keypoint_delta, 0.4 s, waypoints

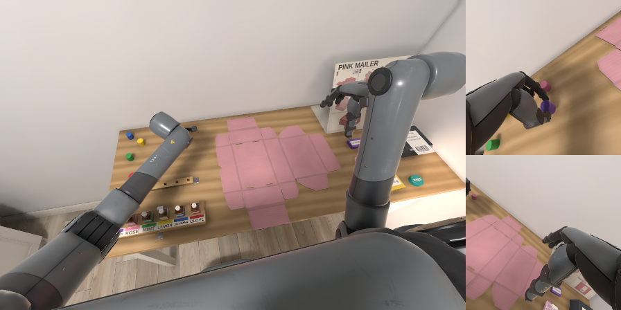R 291 391 387, 0 100 0, -21 0 98, 96, tips 17 -13 122, 29 106 123, 6 107 125, -18 107 121. L -223 659 501, 2 100 -9, 26 -10 -96, 8, tips 15 -29 123, 25 -64 125, 6 -44 70, -13 -40 62. Base. Camera 712, 0 83 55, 100 0 0

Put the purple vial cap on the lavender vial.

R500500499 L454449415509502515502500494t505483495i499516494m500500496r500499496 B500500500
